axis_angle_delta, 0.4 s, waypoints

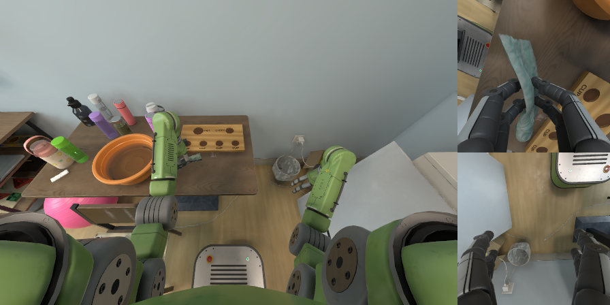R 413 -392 786, 0 0 -100, 1 100 0, 126, tips 18 -74 147, 18 74 147, -18 74 147, -18 -74 147. L 529 226 852, 1 -1 -100, 89 45 0, 0, tips 19 2 146, 18 -12 146, -18 -8 147, -18 6 147. Base. Head 0 53. Camera 107 -1 1486, 60 0 -80, 0 -100 0

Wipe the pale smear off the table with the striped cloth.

right position: 0.0 0.0 0.0; rotation: 0.33 0.04 0.94 0.5
left position: -2.7 4.9 -2.1; rotation: 0.02 0.02 1.00 10.2; thumb: -0.1 -2.5 -1.7; index: 0.0 3.6 -2.2; middle: 0.0 3.7 -2.6; ring: 0.0 -3.6 -2.5
base: 0.0 0.0 0.0
